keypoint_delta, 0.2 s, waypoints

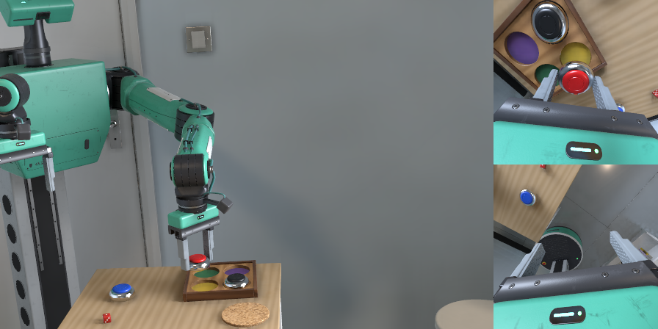R -490 393 1355, 0 100 0, -75 0 -66, 110. L -148 594 1421, -1 100 0, -71 -1 -70, 58. Camera 669, -2 26 97, 100 6 0

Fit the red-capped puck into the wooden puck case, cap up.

R500500501500500499500499499 L511511491508500505494500491
